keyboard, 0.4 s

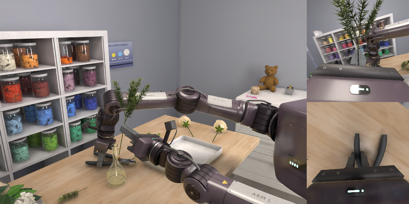R -228 516 895, -23 97 3, 9 -1 100, 17. L -91 287 693, -72 -23 65, 57 34 75, 2. Camera 532, 0 28 96, 100 2 0

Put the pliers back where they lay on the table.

R> a2 r2 s2 i3 j2 x1 L> a4 r7 w20 i11 q2 l11 x2
